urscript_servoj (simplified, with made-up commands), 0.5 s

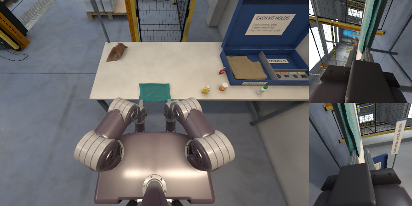R joints -21 97 41 56 22 -103 -85, 475 -117 815, 100 -1 0, 0 0 100, 24. L joints -24 96 48 45 24 -100 -86, 475 103 811, 100 -1 0, 0 0 -100, 25. Torso joints 826. Base. Head 0 62. Camera 7 0 1683, 47 0 -88, 0 -100 0
right: servoj([-0.3671, 1.6951, 0.7218, 0.9701, 0.3864, -1.7958, -1.4819])
right: rq_move(189)
left: servoj([-0.4149, 1.6786, 0.8454, 0.7933, 0.4129, -1.7378, -1.4967])
left: rq_move(187)
set_torso([0.826])
set_base([0.000, 0.000, 0.0000])
set_head([-0.0014, 1.0836])

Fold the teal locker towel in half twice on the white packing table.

right: servoj([-0.3469, 1.6922, 0.7039, 0.9614, 0.3628, -1.7685, -1.4968])
left: servoj([-0.3904, 1.6799, 0.8215, 0.7832, 0.3863, -1.7072, -1.5136])
